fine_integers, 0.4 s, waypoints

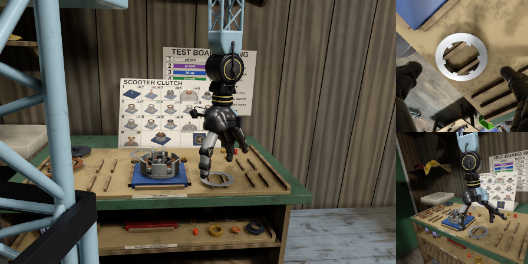R 534 -244 77, 0 0 -100, 92 -40 0, 127, tips 0 -76 176, 30 121 160, 0 74 178, -30 125 157. Camera -281 -303 405, 95 15 -28, 16 -99 4
53375,-24383,7676,26247,17234,-9,12657,0,-7613,17576,3034,12132,16002,0,7375,17848,-3034,12457,15693

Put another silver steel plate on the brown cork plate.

53369,-24348,3591,26185,17116,197,11466,0,-7049,17573,3034,12460,15678,0,6695,17842,-3034,12464,15688
